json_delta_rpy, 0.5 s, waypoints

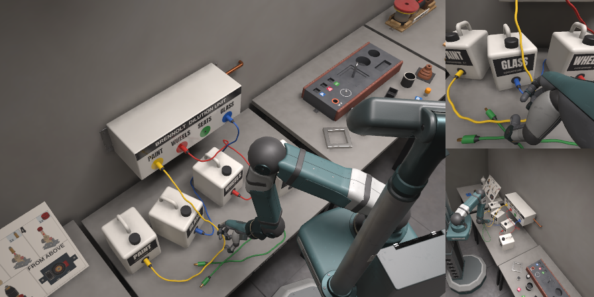R 281 376 101, -23 58 -78, 97 17 -16, 17, tips 17 24 106, 17 70 108, 6 43 75. Base. Camera -317 564 1469, 58 -18 -79, -30 -95 0

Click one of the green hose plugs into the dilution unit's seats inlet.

{"arm": {"position": {"x": -52.9, "y": 51.6, "z": -63.9}, "rotation": {"roll": -0.9, "pitch": -9.4, "yaw": 17.3}, "thumb": {"thumb_x": 0.1, "thumb_y": -0.3, "thumb_z": 0.3}, "index": {"index_x": -0.1, "index_y": 0.0, "index_z": -0.2}, "middle": {"middle_x": 0.0, "middle_y": -0.1, "middle_z": 0.0}}, "base": {"forward": -0.1, "left": 0.0, "turn_left": 0.0}}
